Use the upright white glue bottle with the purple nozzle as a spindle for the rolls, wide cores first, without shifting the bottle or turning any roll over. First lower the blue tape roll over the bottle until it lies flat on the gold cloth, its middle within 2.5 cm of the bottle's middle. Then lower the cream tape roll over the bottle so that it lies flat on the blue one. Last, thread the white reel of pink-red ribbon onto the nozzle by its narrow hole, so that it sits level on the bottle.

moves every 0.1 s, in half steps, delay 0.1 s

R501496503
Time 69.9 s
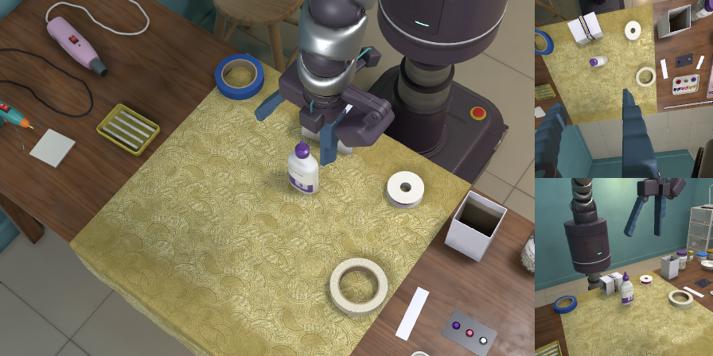C562 R507776408499600500579500439116e532681458

R497500514
R490510530497502501500
R481520553495502502500
R476534576495504502500
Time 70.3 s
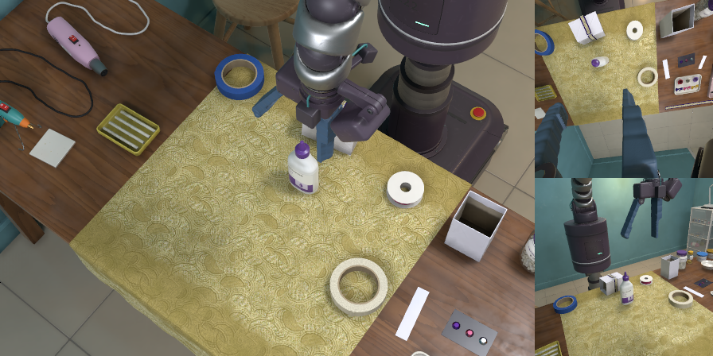C562 R504779414499600497578499438116e532678462

R472544586492504503500
R470550589491506505500
R470554591493506506500
R469554589493506508500e486506546
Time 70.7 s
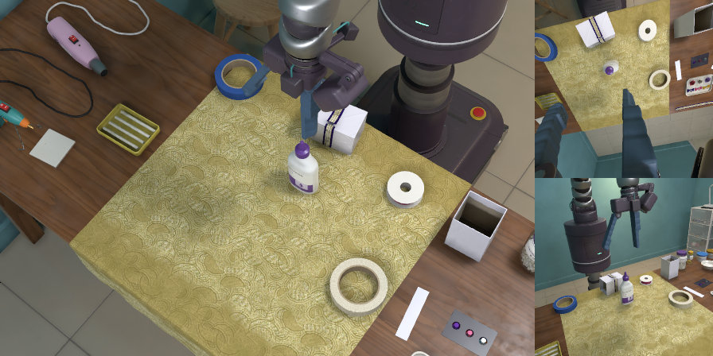C562 R498791432497599490576495435116e530675474

R469558589491508507500e476512549
R469556587491508507500
R469558587491508507500
R469560587491508507500
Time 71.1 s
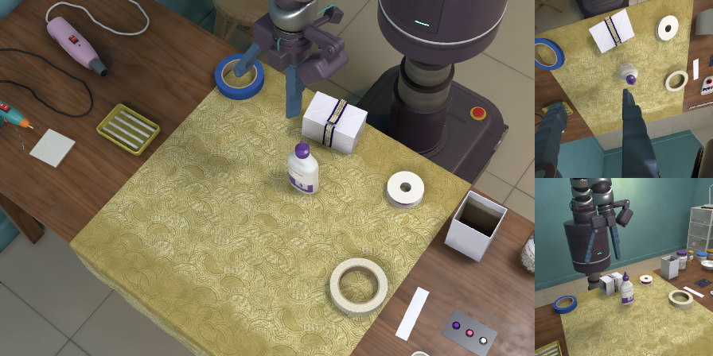C562 R491804451493598481573492432116e520679489

R471562588491508507500
R471562588491508507500
R469560587491508507500
R471560588491508505500
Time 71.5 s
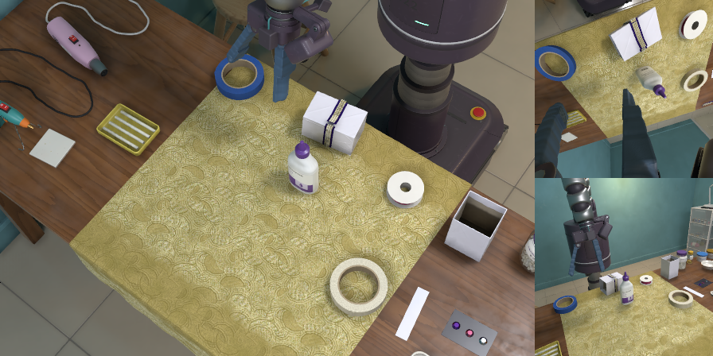C562 R485817468489596474570489429116e509686503

R469558587491508505500
R469558589491506505500
R469554589491506505500
R471548583494506504500
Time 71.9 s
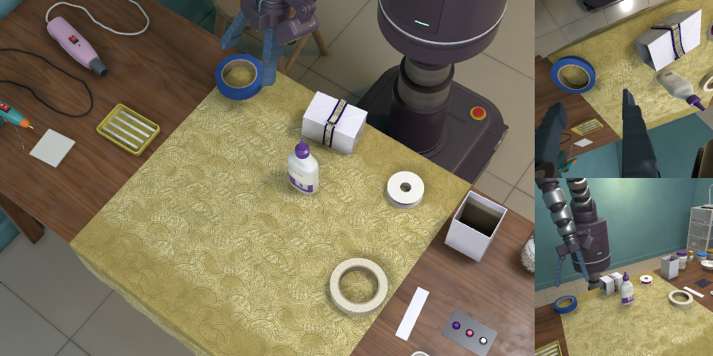C562 R477832489485593466567484427116e492704535

R478540566497506503500
R488530540499504502500
R494516519
R499506508
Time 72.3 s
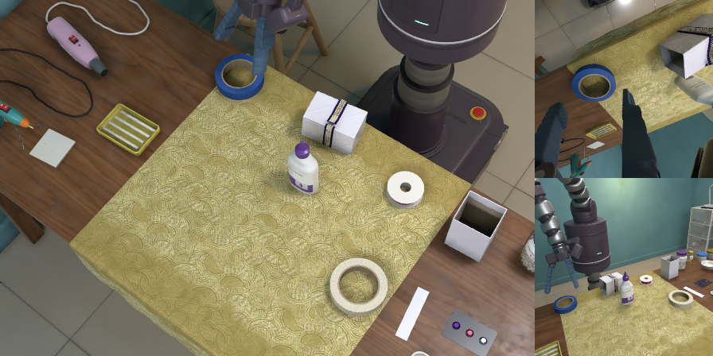C562 R473839499482591463565483426116e488713549

R501502503
hold
hold
hold
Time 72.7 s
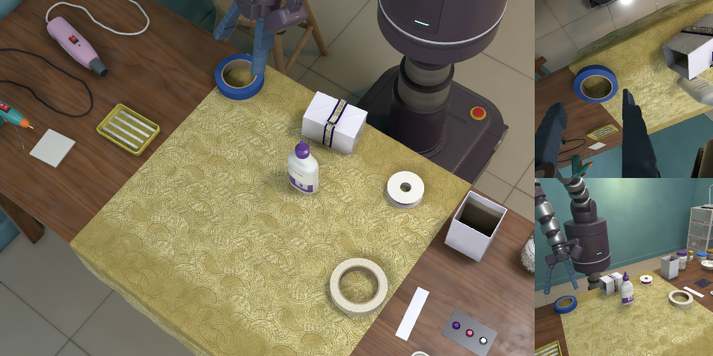C562 R473840499482592464565484426116e488713548

hold
hold
R504494501
R506494502
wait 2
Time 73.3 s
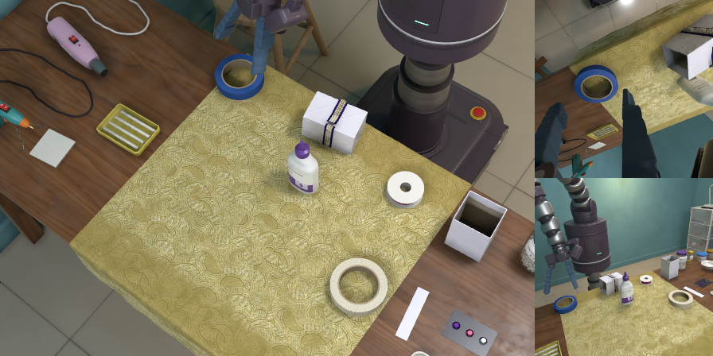C562 R473840499482592464565484426116e488712548

hold
R497514497
R492532493
R494540493499500502500
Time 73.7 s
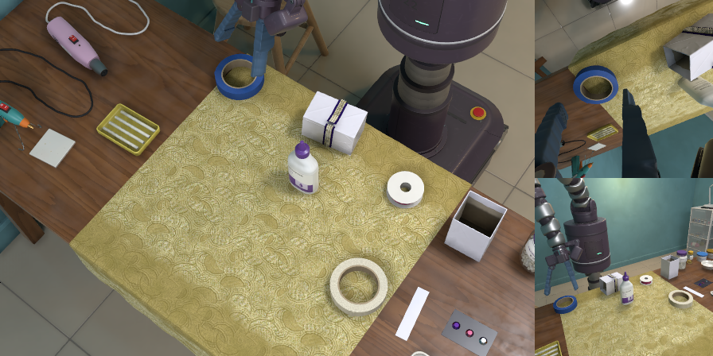C562 R472844498483592464565483426116e486716547

R497540497
R500534500
R502530501
R501526503
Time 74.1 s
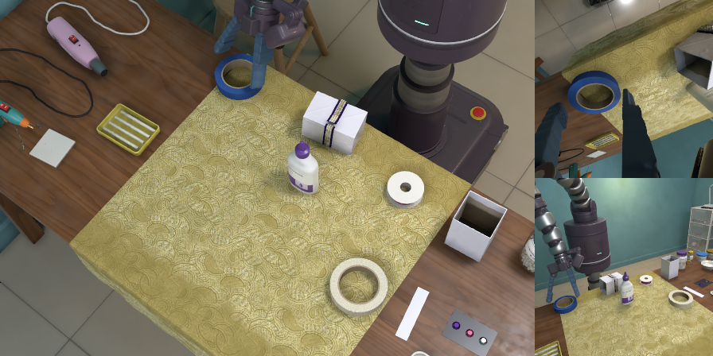C562 R472852498482591464566483426116e483726548

R501522503
R501516503
R504510501
Re502510505
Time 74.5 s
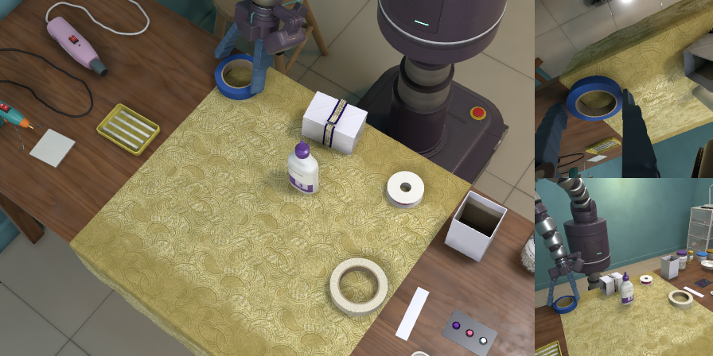C562 R471856498482591464565484426116e482730548

hold
hold
R502498501500500500469
hold
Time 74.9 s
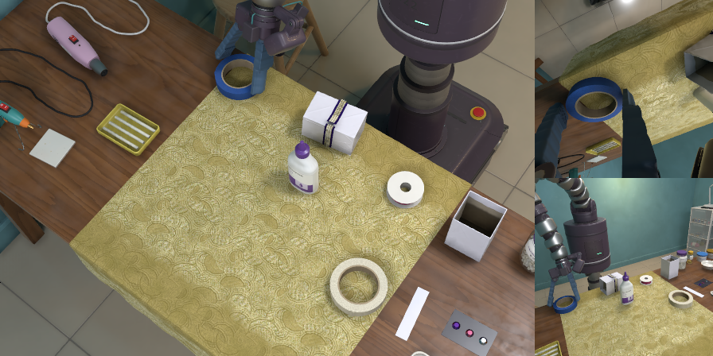C562 R471857498482591464565484426116e482731549

hold
hold
R503494499
R503478499
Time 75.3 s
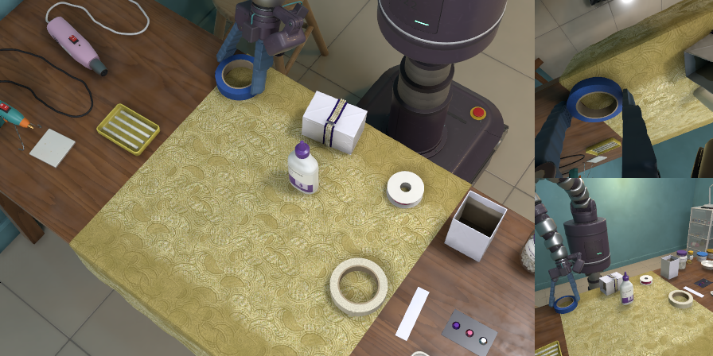C562 R471857498482592464565484426108e482731549

R505460498
R516442483500496500500
R524428462500492500500
R533426444500488500500
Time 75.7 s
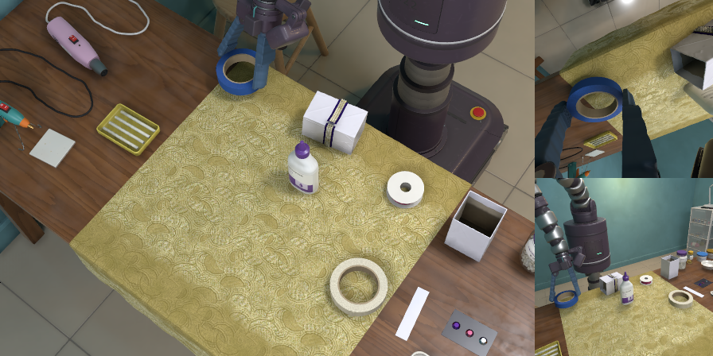C562 R474847496482592464566484427108e484723546

R539432436498486499500
R545434432498484499500
R545434430496484500500
R548436429496482499500
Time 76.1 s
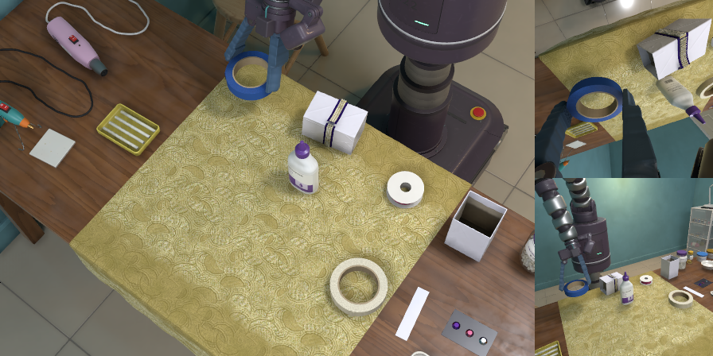C562 R484831480486592463574485435108e494704529

R546436428496482499500
R544438427498482499500
R548442429498482499500
R549442427496482500500
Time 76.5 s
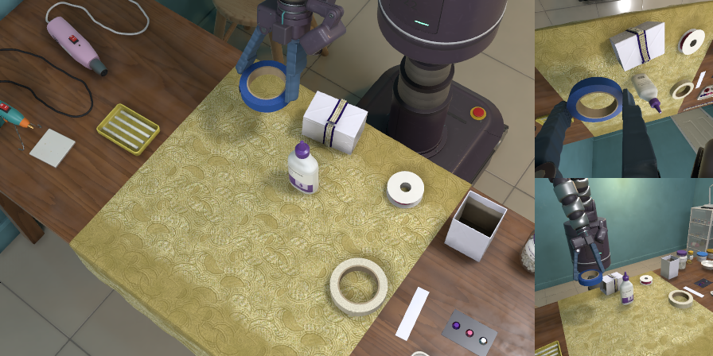C562 R493818464491592462582485445108e504691516

R551446426496482500500
R553452422498484499500
R549462421498486499500
R545480425496488499500
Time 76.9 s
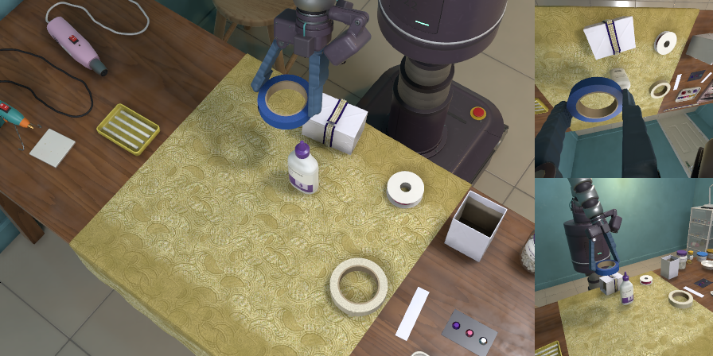C562 R505809448496592462588485454108e515684504

R540498438496490500500
R527506459496494500500
R516506476
R507502488
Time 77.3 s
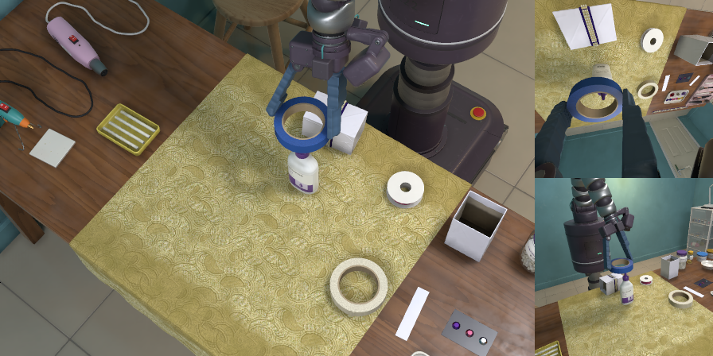C562 R511810438498592460590484459108e517686496

R502500494
hold
hold
hold
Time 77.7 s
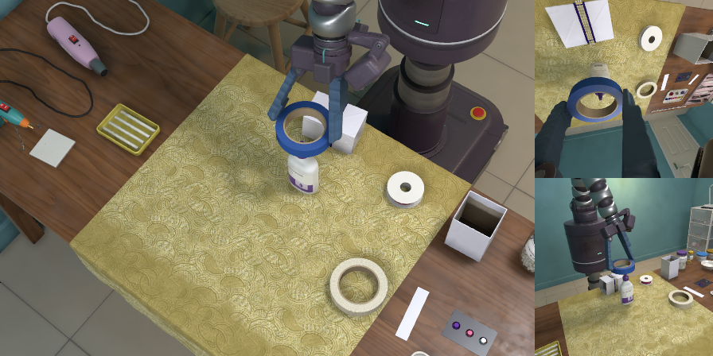C562 R511811437498591460590484459108e517686496

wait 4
R495504491
R490514481500498500500
R492532482
R496550490499500502500
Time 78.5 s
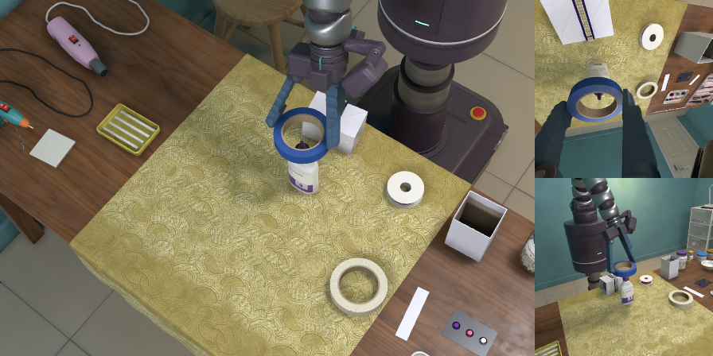C562 R509815434500592460590483460108e514691492

R499558497500502500500
R503562503
R503560503
R503560503
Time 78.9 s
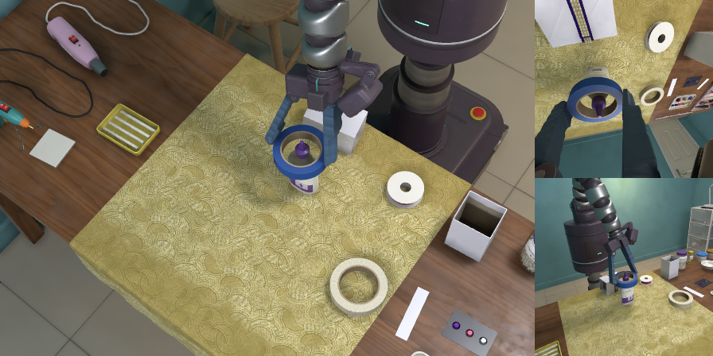C562 R509829433500592460590482460108e508703488

R505562504
R503560503
R501562503
R501558503
